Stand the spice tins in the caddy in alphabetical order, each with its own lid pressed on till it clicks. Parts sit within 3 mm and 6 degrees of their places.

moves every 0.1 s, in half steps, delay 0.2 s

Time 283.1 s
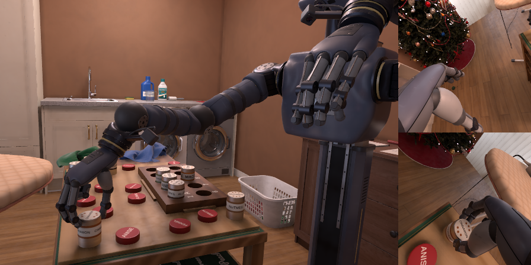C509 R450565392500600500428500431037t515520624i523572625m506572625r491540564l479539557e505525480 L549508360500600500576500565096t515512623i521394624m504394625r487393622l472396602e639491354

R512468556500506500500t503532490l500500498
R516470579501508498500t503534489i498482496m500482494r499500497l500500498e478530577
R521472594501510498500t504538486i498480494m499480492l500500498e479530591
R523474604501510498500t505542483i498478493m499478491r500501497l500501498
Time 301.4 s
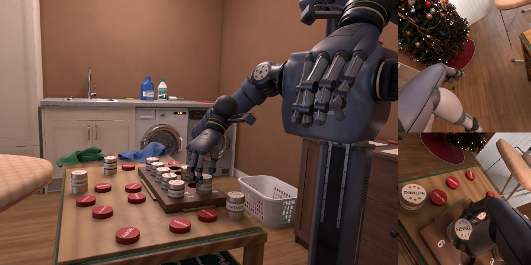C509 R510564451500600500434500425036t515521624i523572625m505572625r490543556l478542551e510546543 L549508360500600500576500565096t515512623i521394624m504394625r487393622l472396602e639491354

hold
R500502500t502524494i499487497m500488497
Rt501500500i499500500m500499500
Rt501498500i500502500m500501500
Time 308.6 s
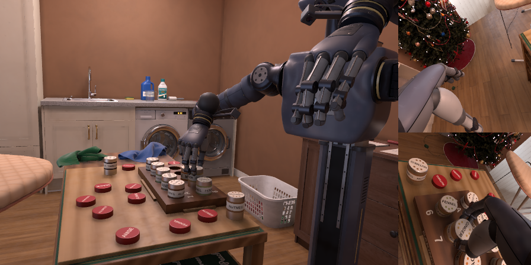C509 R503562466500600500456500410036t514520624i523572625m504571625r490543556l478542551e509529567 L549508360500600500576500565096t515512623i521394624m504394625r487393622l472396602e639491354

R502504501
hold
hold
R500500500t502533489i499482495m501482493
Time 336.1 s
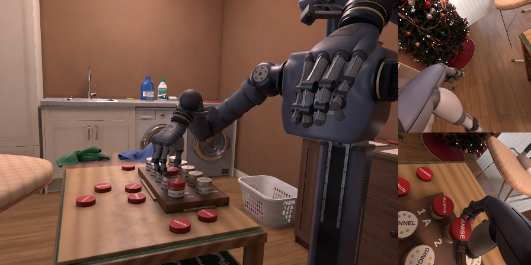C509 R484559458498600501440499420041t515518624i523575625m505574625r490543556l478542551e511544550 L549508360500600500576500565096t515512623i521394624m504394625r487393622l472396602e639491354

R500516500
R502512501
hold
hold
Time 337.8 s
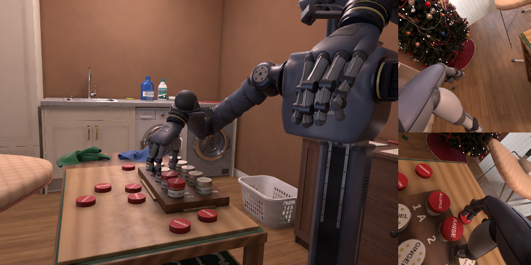C509 R479559460497600500447499415060t515509625i523584625m506584626r490542561l478540555e510541553 L549508360500600500576500565096t515512623i521394624m504394625r487393622l472396602e639491354

R425518526499466497500r500500502
R431534522501470498500
R450546517500478500500
R470550510500486500500
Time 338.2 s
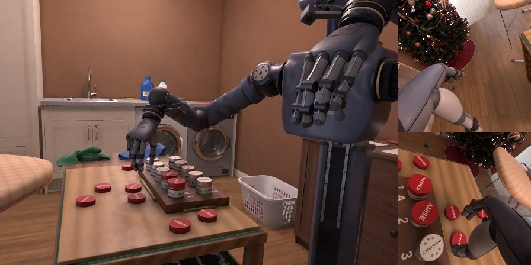C509 R463559466499600500468500405059t515510625i523584625m506584626r490541565l479539559e506535555 L549508360500600500576500565096t515512623i521394624m504394625r487393622l472396602e639491354

R487548506
R497542503500498500500
R500524500
hold
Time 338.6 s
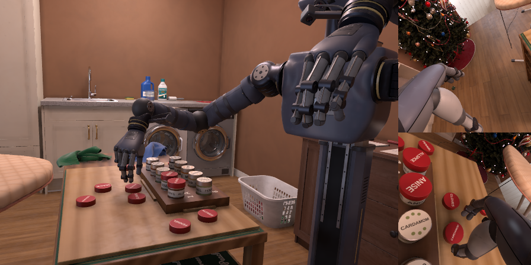C509 R456569468500600500480500402059t515510625i523584625m506584626r490541566l479539560e505536553 L549508360500600500576500565096t515512623i521394624m504394625r487393622l472396602e639491354

hold
R502500501
R502502501t500504500i501496500m500495499
R500512500t500505500i501495500
R500520500i500495500m500495500
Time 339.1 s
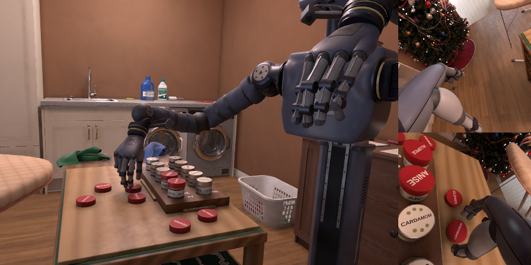C509 R456572468500600500480500402059t515510625i523584625m506584626r490541566l479539560e506537553 L549508360500600500576500565096t515512623i521394624m504394625r487393622l472396602e639491354

R500522500t500504500i500495500m500495500
R500518500t500504500i500495500m500495500
R500510500t500504500i500495500m500495500
R500504500t500501500i500499500m500499500
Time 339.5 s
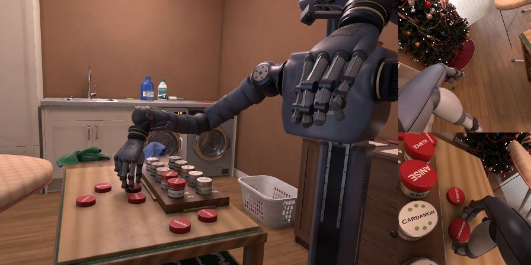C509 R456576468500600500480500402047t515515625i524577625m506577625r490541566l479539560e507539553 L549508360500600500576500565096t515512623i521394624m504394625r487393622l472396602e639491354

Rt502518497i499493499m500493498r500500499l500500499
R500498500t503535491i498485497m500486495r500500497l500500497
R500476500t505545483i498478494m499480492l501500497
R500452500t504543484m499479492r500500497
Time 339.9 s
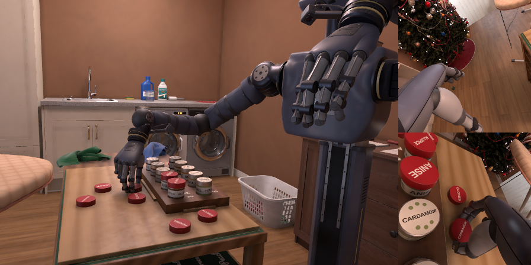C509 R456577468500600500480500402043t515517624i524575625m506575625r490541565l479539559e507539553 L549508360500600500576500565096t515512623i521394624m504394625r487393622l472396602e639491354

R502438501t504544483i497475493m499477492r500500497l501501497
R508436501500502500500
R519442505500508500500r500500497
R533454509500516500500r500501497l500500498
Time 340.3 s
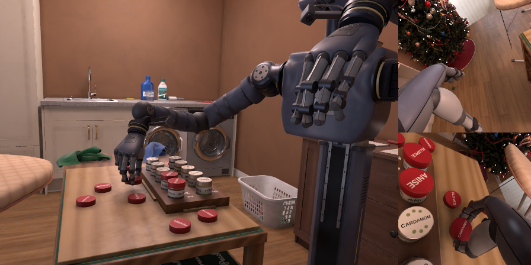C509 R456569468500600500480500402041t515519624i525575625m505574625r490541562l479539556e506536553 L549508360500600500576500565096t515512623i521394624m504394625r487393622l472396602e639491354

R551466512500522500500
R561474515500528500500
R565486515500530500500r500501498l500501498
R563498514498528499500e529506535
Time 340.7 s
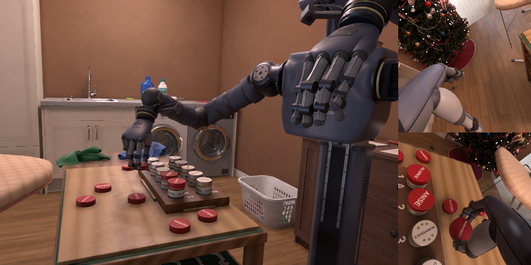C509 R463558470500600500470500405041t515519624i524575625m505574625r490541558l479540553e506533559 L549508360500600500576500565096t515512623i521394624m504394625r487393622l472396602e639491354

R551510512498522499500
R536516508500516500500i497475493r499501499l500501499
R518512503500510500500
hold
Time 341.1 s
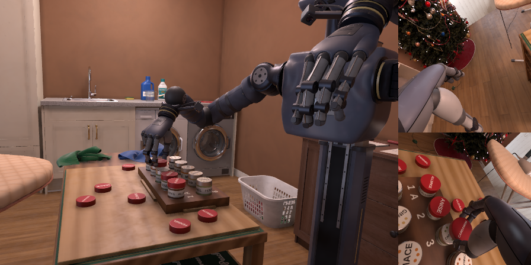C509 R475557473499600499451499413041t515519624i524575625m505574625r490542557l478541551e512533567 L549508360500600500576500565096t515512623i521394624m504394625r487393622l472396602e639491354

R500500500501500498500
hold
hold
R499502502497500497500
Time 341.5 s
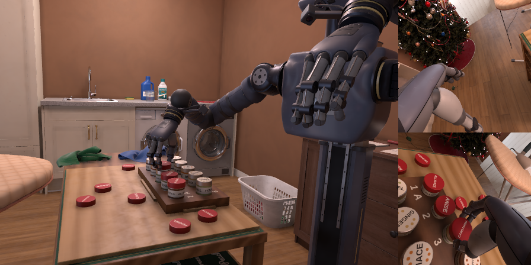C509 R478559473499600499447499415041t515519624i524575625m505574625r489543556l478542551e513534568 L549508360500600500576500565096t515512623i521394624m504394625r487393622l472396602e639491354

R499506504496500494500
R499516504496500494500
R499524502
R500518500
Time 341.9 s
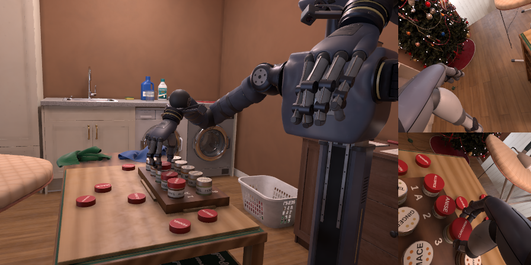C509 R478560474502600497447499415041t515519624i524575625m505574625r489543556l478542551e514534568 L549508360500600500576500565096t515512623i521394624m504394625r487393622l472396602e639491354

hold
hold
Rt503543483
Rt501534489i498481495m501483494
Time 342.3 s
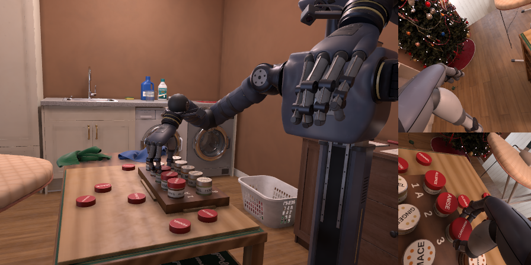C509 R478563474503600497448499415041t515519624i524575625m505574625r489543556l478542551e515535569 L549508360500600500576500565096t515512623i521394624m504394625r487393622l472396602e639491354

R500500500t500512498i499493499m500494499
R500502500t501499500i500501500m500501500
Rt501498500i500503500m499502500
Rt501498500i500504500m500503500
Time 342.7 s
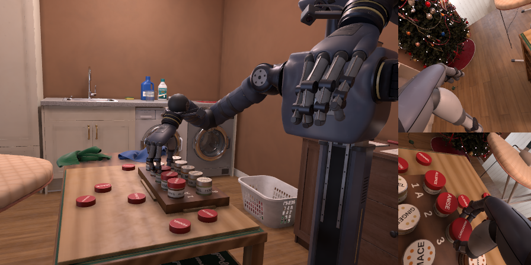C509 R478563474503600497448499415043t514517624i524575625m505575625r489543556l478542551e515535569 L549508360500600500576500565096t515512623i521394624m504394625r487393622l472396602e639491354

R502500501t501497500i500504500m500504500
R502496501t500491500i499508500m500509500r500499502l500499504
R500486500t500494500i499504500m501506500r500498506l500499503
R494478498t500497500m501503500r500499504l501498506
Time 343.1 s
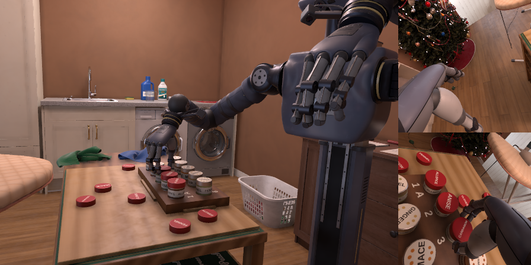C509 R478563474503600497448499415054t515512624i524581626m505581625r490543557l478541551e515535569 L549508360500600500576500565096t515512623i521394624m504394625r487393622l472396602e639491354

R483474489l500500503
R472474478502502501500t500501500r500500502l500501503
R453480466502506501500l500500502
R438488456502508501500r500500502
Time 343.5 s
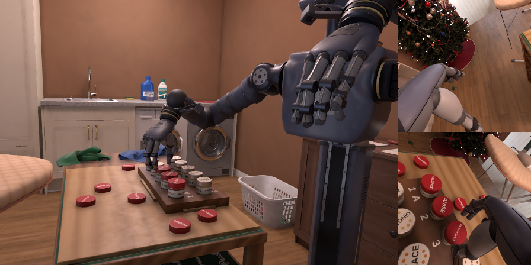C509 R475559472503600497447499415059t515509624i524583625m506584625r490541561l478540556e513534567 L549508360500600500576500565096t515512623i521394624m504394625r487393622l472396602e639491354

R427500445501508503500r500500502
R418512440501508503500r500500502l501500501
R417524439501508503500r500500502l501500501
R415530438501510503500
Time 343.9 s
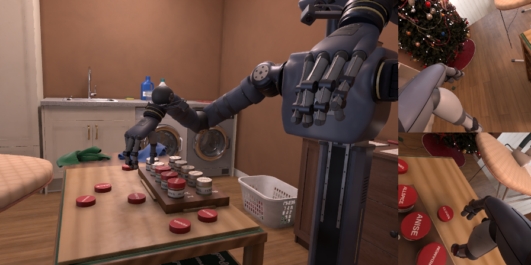C509 R462557462502600498443500418059t515510624i524583625m506584625r490541564l478540558e506536554 L549508360500600500576500565096t515512623i521394624m504394625r487393622l472396602e639491354

R415534438501510503500r500499501l500499501
R416538441501508503500
R426538447500508504500r500499501
R438538456500508504500
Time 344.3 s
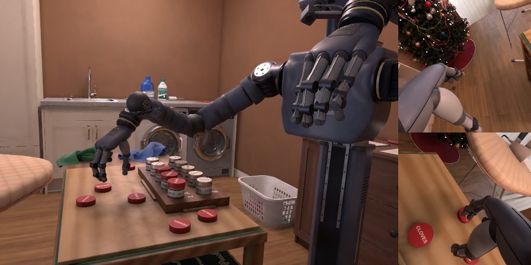C509 R443563449502600500438501422059t515510624i524583625m506584625r490541565l478539559e500537535 L549508360500600500576500565096t515512623i521394624m504394625r487393622l472396602e639491354

R454534469l501500500
R468528479499504502500
R483516489
hold
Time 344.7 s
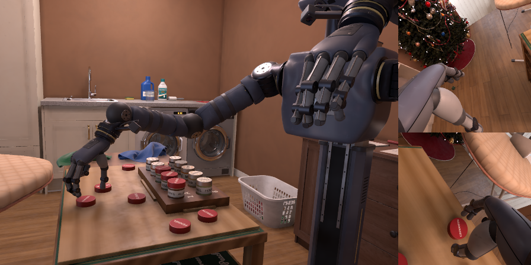C509 R431572440501600500434501425059t515510624i524583625m506584625r490540566l479539560e498535518 L549508360500600500576500565096t515512623i521394624m504394625r487393622l472396602e639491354

hold
hold
R499512502t500504500i500496500m500496500
R499522502t500505500i500495500m500495500
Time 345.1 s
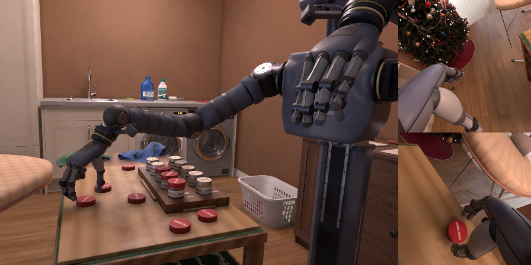C509 R430572440500600500434500425059t515510624i524583625m506584625r490540566l479539560e498535517 L549508360500600500576500565096t515512623i521394624m504394625r487393622l472396602e639491354

R502524501t500505500i500495500m500495500
R500520500t500504500i500495500m500495500
Rt500504500i500495500m500495500
Rt500504500i500495500m500495500
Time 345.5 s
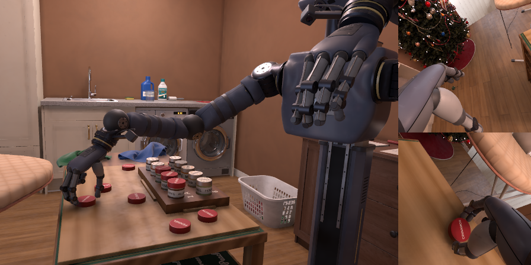C509 R430576440500600500434500425049t515514624i524578626m506579625r490540566l479539560e498536517 L549508360500600500576500565096t515512623i521394624m504394625r487393622l472396602e639491354

Rt500499500i500499500m500499500
R502498501t501517497i499492499m500493498r500501499l500500499
R506486507t503534491i498484496m500486495r500500497l500500497
R513474516t504545484i498478494m499479492l501500497
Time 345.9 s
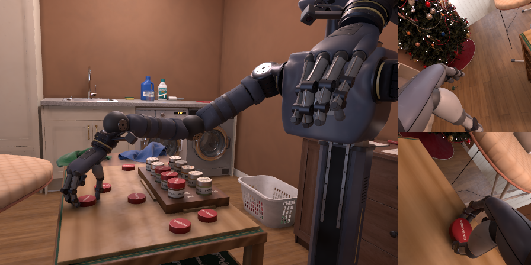C509 R430577440500600500434500425046t515514625i524575626m506575626r490540566l479539560e499537517 L549508360500600500576500565096t515512623i521394624m504394625r487393622l472396602e639491354

R523466529r500500497
R534464544t504544483i498476493m500477492r500500497l501501497
R548462558i497476493
R560464571500500500500r500500497l500500498
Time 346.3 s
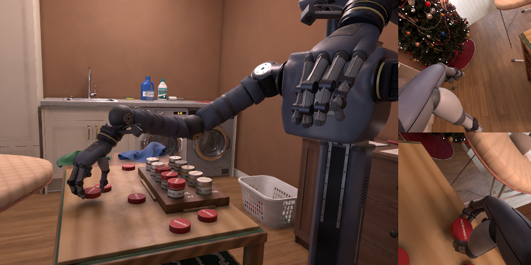C509 R434572444500600500434500425041t515518624i524574625m505575625r490540563l479539557e499537522 L549508360500600500576500565096t515512623i521394624m504394625r487393622l472396602e639491354

R566466578r500501497l500500498
R567466580
R569468581
R569470581r500501498l500501498
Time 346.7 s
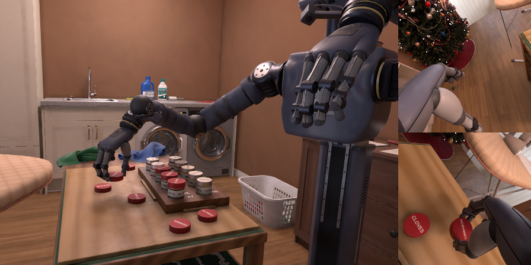C509 R448563461499600500434499425041t515518624i524574625m506575625r490541559l479540553e503538545 L549508360500600500576500565096t515512623i521394624m504394625r487393622l472396602e639491354

R567474580498500499500
R565480580
R560488571t505544483r500501499l500501499
R550496558
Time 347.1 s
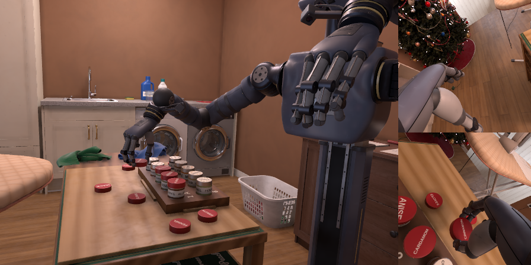C509 R461558476499600499433498425041t515518624i524574625m506575625r490541557l478541552e509534562 L549508360500600500576500565096t515512623i521394624m504394625r487393622l472396602e639491354

R537508543
R525516529
R511512515
hold
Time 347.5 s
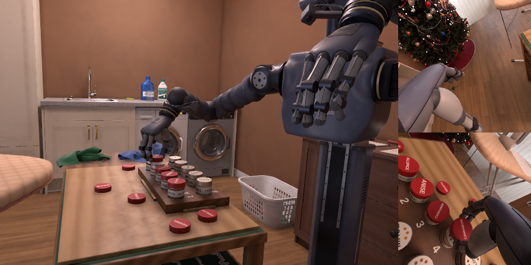C509 R471558488499600499434498425041t515518624i524574625m506575625r490542556l478541551e519527579 L549508360500600500576500565096t515512623i521394624m504394625r487393622l472396602e639491354

hold
hold
R500502500499500497500
R500508500
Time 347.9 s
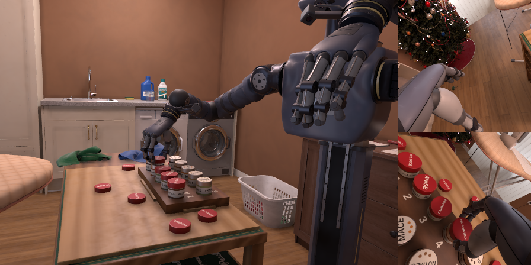C509 R471559489499600499434499425041t515518624i524574625m506575625r490542556l478541551e520527579 L549508360500600500576500565096t515512623i521394624m504394625r487393622l472396602e639491354

R499518502
R500524500498500499500
R500516500
R500506500
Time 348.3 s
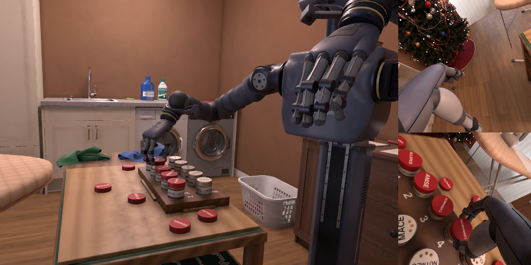C509 R471562489500600498434499425041t515518624i524574625m506575625r490542556l478541551e520527579 L549508360500600500576500565096t515512623i521394624m504394625r487393622l472396602e639491354

hold
hold
R500500500t504534489i498481495m499483494r500501500
R500502500t501512498i499494499m500494499
Rt500499500i500501500m500501500r500499500
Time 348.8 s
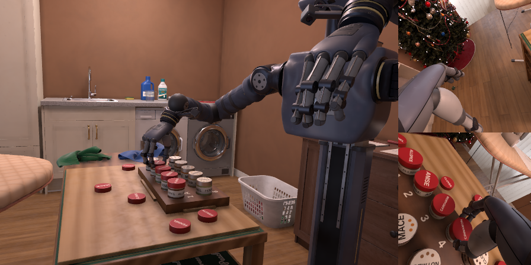C509 R471563489501600498434499425041t515518624i524574625m506575625r490542556l478541551e521529579 L549508360500600500576500565096t515512623i521394624m504394625r487393622l472396602e639491354

Rt500498500i500502500m501502500r500499500
R502500501t500498500i500503500m500503500
R502496501t500497500i500504500m500504500
R501484498500498500500t500491500i499509500m500510500r500500503l500499504
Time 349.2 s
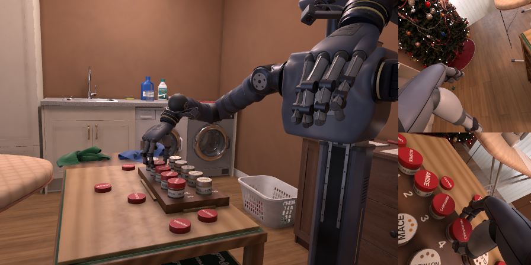C509 R471563489501600498434499425047t515515624i525577625m507577625r490542556l478541551e521529579 L549508360500600500576500565096t515512623i521394624m504394625r487393622l472396602e639491354

R498470493t500494500i499507500m500507500r500499504l500499503
R494466472502494501500t500497500i499503500m500502500r500499507l501498505
R490470449502488501500t500501500l500500503
R482480426500482500500i500499500r500499504l500500503e447518432
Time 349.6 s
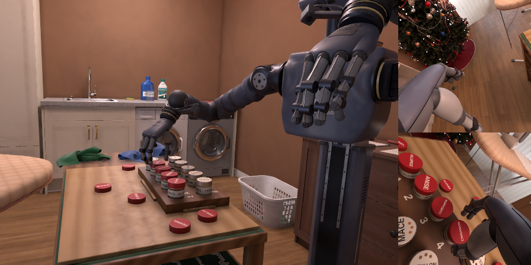C509 R471559487501600498434499424061t515509624i524585625m506585625r490541560l478540554e520527579 L549508360500600500576500565096t515512623i521394624m504394625r487393622l472396602e639491354

R478490408500478500500r500500502l500500503e449538411
R480502399500474500500r500500502l501499503e453542395
R480510399501474503500
R480524404501476503500
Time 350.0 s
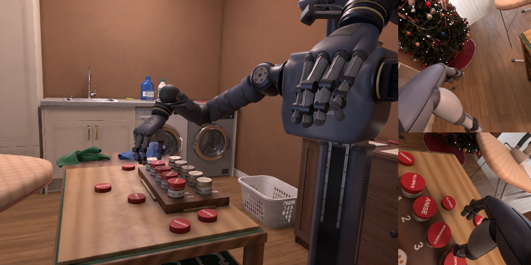C509 R467556468501600499448500415059t515510624i524584625m506583625r490540565l478539559e506532560 L549508360500600500576500565096t515512623i521394624m504394625r487393622l472396602e639491354

R483536414499480502500
R488548437499486502500
R491554462499492502500
R495550485499496502500
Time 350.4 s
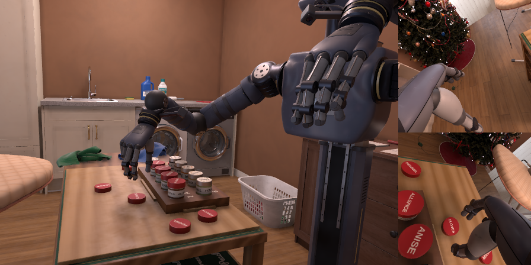C509 R464562451501600500461501408059t515510624i524584625m506583625r491540566l479539559e502537545 L549508360500600500576500565096t515512623i521394624m504394625r487393622l472396602e639491354

R499542497
R500526500
hold
hold
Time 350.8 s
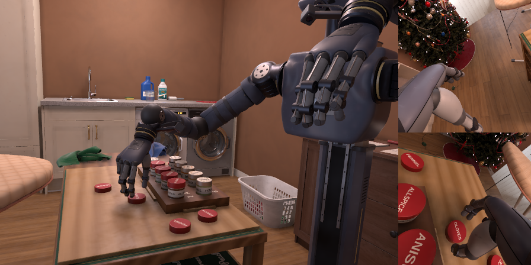C509 R463572448500600500463500407059t515510624i524584625m506583625r491540566l479539559e504541540 L549508360500600500576500565096t515512623i521394624m504394625r487393622l472396602e639491354

hold
R499510502t500505500i500495500m500495500
R499520502
R502522501t500505500i500495500m500495500
R500516500t500504500i500495500m500495500
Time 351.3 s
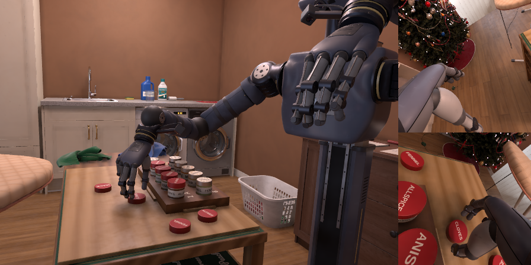C509 R463573448500600500463500407057t515511624i524583626m506582625r491540566l479539559e504541540 L549508360500600500576500565096t515512623i521394624m504394625r487393622l472396602e639491354

R500510500t500504500i500495500m500495500
Rt500499500i500495500m500495500
Rt500508499m500497499
R499498502t502526495i499489498m500490497r500500498l500500498
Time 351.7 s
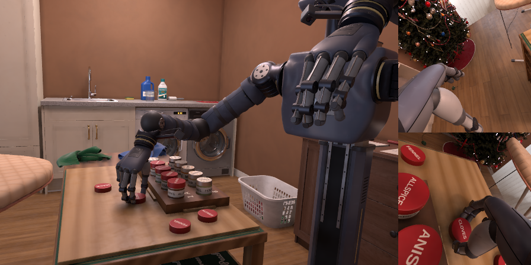C509 R463577448500600500463500407046t515515625i524576626m506576626r491540566l479539559e505542541 L549508360500600500576500565096t515512623i521394624m504394625r487393622l472396602e639491354

R502482507t504542486i498482495m499483493r500500497
R500464515t504544484i498479494m499480492l501500497
R500448532498504499500t504545483i497476493m499477492r499500497
R502442548t504544483r499500497l501501497
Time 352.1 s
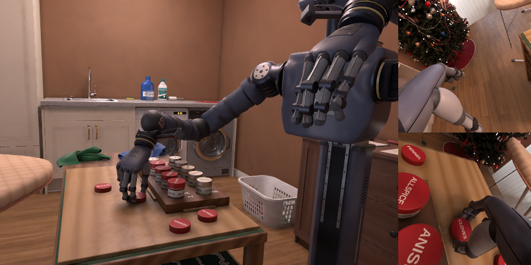C509 R463576449500600500463500407042t515518624i524575626m506575625r491540564l479539558e505542541 L549508360500600500576500565096t515512623i521394624m504394625r487393622l472396602e639491354

R504442566500506500500
R503446581501508498500m500478492r500500497l500500498
R502452587501508498500l500500498
R503460591498508499500r500501497l500500498
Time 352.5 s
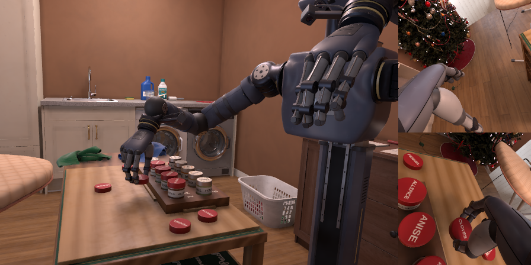C509 R463564458500600500460499408041t515518624i523575625m505574625r490540561l479540555e504537551 L549508360500600500576500565096t515512623i521394624m504394625r487393622l472396602e639491354

R503476591498508499500
R504488592501508498500r500501498l500501498e537446586
R503498589501508498500e544458573
R502506587500508500500e554488558
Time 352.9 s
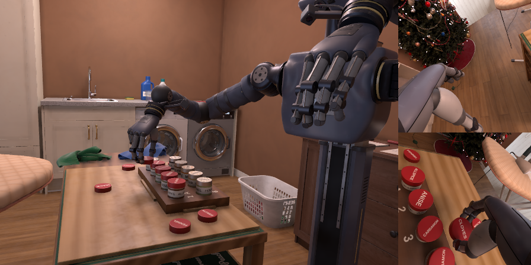C509 R464556478500600499455499411041t515518624i523575625m505574625r490541558l479540553e509525569 L549508360500600500576500565096t515512623i521394624m504394625r487393622l472396602e639491354

R503512579500506500500r500502499l500501499e557516540
R503516568501506498500
R502516550
R501516535502504501500
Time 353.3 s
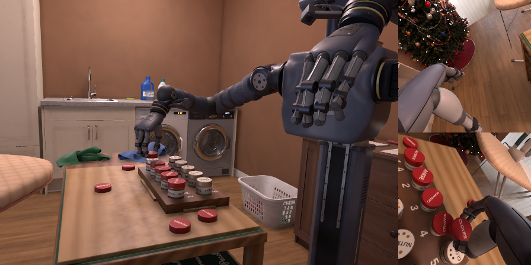C509 R464556496500600498450498413041t515518624i523575625m505574625r490542556l478541551e520522582 L549508360500600500576500565096t515512623i521394624m504394625r487393622l472396602e639491354

R502510518
hold
hold
hold
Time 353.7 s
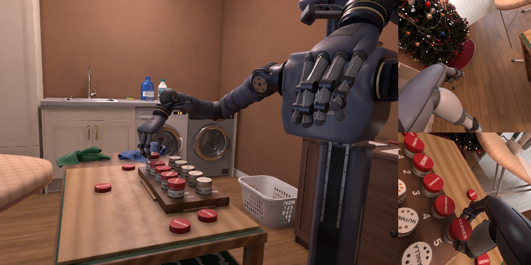C509 R465559504500600498448499415041t515518624i523575625m505574625r490543556l478542550e527526585 L549508360500600500576500565096t515512623i521394624m504394625r487393622l472396602e639491354

hold
R498500499497500497500
R497504501496500494500
R497516501
R500524500
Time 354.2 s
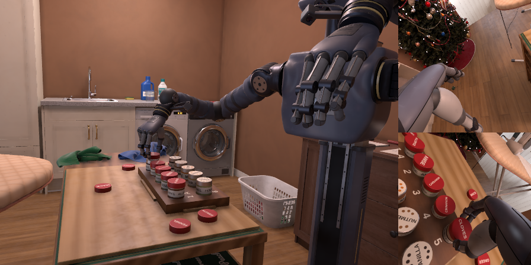C509 R465559504501600498448499415041t515518624i523575625m505574625r490543556l478542550e526526585 L549508360500600500576500565096t515512623i521394624m504394625r487393622l472396602e639491354

R500518500t503544483
R500506500
hold
hold
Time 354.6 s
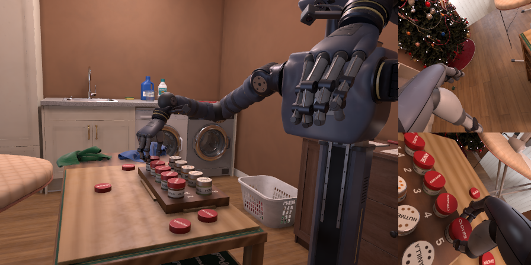C509 R464563504503600497448499415041t515518624i523575625m505574625r490543556l478542550e527528584 L549508360500600500576500565096t515512623i521394624m504394625r487393622l472396602e639491354

Rt502534489i499481495m500483494
R500502500t501512498i500494499m500494499
Rt500499500i500501500m500501500
Rt500498500i499503500m500502500
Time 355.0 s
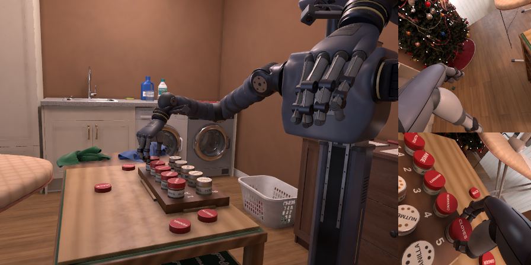C509 R464563504502600497447499415042t514518624i524575625m505574625r490543556l478542550e527528584 L549508360500600500576500565096t515512623i521394624m504394625r487393622l472396602e639491354

R501500503t500498500i499503500m500503500
R501498503t500497500i500504500m500504500
R503488499t501492500i500508500m500509500r500498504l500499503
R502478494t501494500i501507500m501507500r500499504
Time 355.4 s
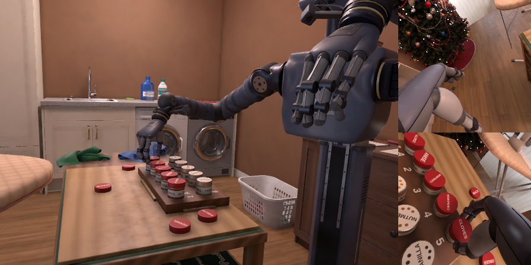C509 R464563504502600497447499415047t514515624i523578625m505577625r490543556l478542550e527528584 L549508360500600500576500565096t515512623i521394624m504394625r487393622l472396602e639491354

R505474481t501497500i501502500m501503500r500498507l501498506
R512476464l501499503
R518480443t500501500r500500503
R525482426r500500502l500500502
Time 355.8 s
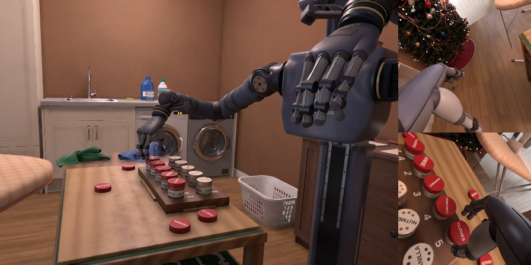C509 R465559502502600497448499415061t515509624i524585625m506585625r490541560l478540554e526526584 L549508360500600500576500565096t515512623i521394624m504394625r487393622l472396602e639491354

R528486412502500501500r500500502
R531490405
R533492399r500500502l500500502e451540427
R535494396e461566407
